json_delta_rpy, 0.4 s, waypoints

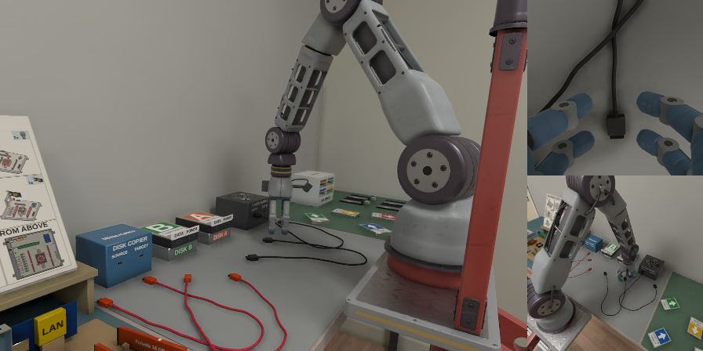R 703 -146 47, -1 -1 -100, -51 86 -1, 36, tips 18 -26 147, 18 26 147, -18 27 147, -18 -27 146. Base. Camera 235 745 346, 50 -85 -15, -85 -52 6

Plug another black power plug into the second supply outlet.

{"arm": {"position": {"x": 1.1, "y": 0.6, "z": -21.8}, "rotation": {"roll": 0.0, "pitch": 0.0, "yaw": 1.8}, "grip": 0.17, "thumb": {"thumb_x": 0.0, "thumb_y": 8.4, "thumb_z": -3.0}, "index": {"index_x": 0.0, "index_y": -10.3, "index_z": -3.0}, "middle": {"middle_x": 0.0, "middle_y": -11.4, "middle_z": -3.0}, "ring": {"ring_x": 0.0, "ring_y": 10.1, "ring_z": -3.0}}}
